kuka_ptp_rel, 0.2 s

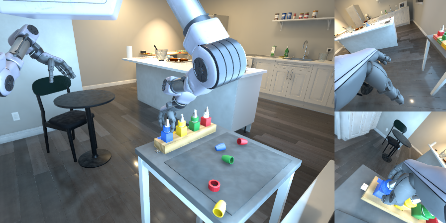R joints -47 19 120 30 -38 -26, 199 -292 958, 0 0 -100, 89 45 0, 49, tips 15 15 125, 23 79 125, 5 79 126, -11 40 66, -27 38 59. L joints 9 12 114 48 -95 -16, 460 194 1146, -18 -26 -95, -77 64 -3, 96, tips 15 12 123, 26 -105 124, 5 -106 125, -16 -106 122, -40 -102 103. Torso joints 713. Base. Camera -582 -147 1347, 92 -17 -37, -18 -98 1

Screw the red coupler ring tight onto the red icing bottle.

R: PTP_REL {A1 -1.43, A2 1.39, A3 2.92, A4 -1.31, A5 -0.82, A6 2.84}
R: GRIP(49.0)
